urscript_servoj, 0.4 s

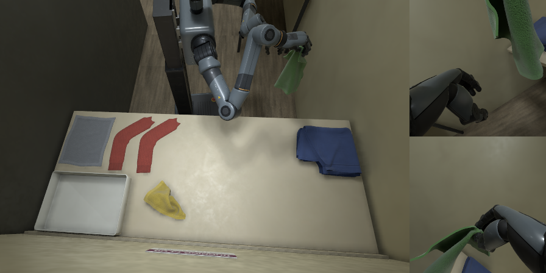R joints 22 63 18 143 51 -91 43, 497 -289 449, 49 1 -87, 87 1 49, 0, tips 18 47 119, 25 60 125, 6 58 124, -13 53 121. L joints 66 28 -66 124 29 -105 88, 473 -86 232, 14 -1 -99, -99 9 -14, 43, tips 17 -17 124, 26 -76 125, 6 -77 124, -15 -77 121. Torso joints 643. Base. Camera 58 -986 1196, -1 39 -92, 100 -6 -4
servoj([0.3815, 1.1076, 0.3138, 2.4950, 0.8940, -1.5813, 0.7459]) # right
rq_move(255) # right
set_thumb([0.018, 0.047, 0.119]) # right
set_index([0.025, 0.060, 0.125]) # right
set_middle([0.006, 0.058, 0.124]) # right
set_ring([-0.013, 0.053, 0.121]) # right
servoj([1.1551, 0.4812, -1.1536, 2.1697, 0.4986, -1.8350, 1.5358]) # left
rq_move(142) # left
set_thumb([0.017, -0.017, 0.124]) # left
set_index([0.026, -0.076, 0.125]) # left
set_middle([0.006, -0.077, 0.124]) # left
set_ring([-0.015, -0.077, 0.121]) # left
set_torso([0.643])
set_base([0.000, 0.000, 0.0000])

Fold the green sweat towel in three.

servoj([0.3807, 1.1067, 0.3115, 2.4915, 0.8921, -1.5774, 0.7442]) # right
set_thumb([0.021, 0.069, 0.107]) # right
set_index([0.023, 0.039, 0.115]) # right
set_middle([0.006, 0.049, 0.120]) # right
set_ring([-0.013, 0.054, 0.121]) # right
servoj([1.1556, 0.4806, -1.1547, 2.1654, 0.4982, -1.8322, 1.5348]) # left
rq_move(143) # left
set_thumb([0.017, -0.018, 0.124]) # left
set_base([-0.107, 0.000, 0.0011])
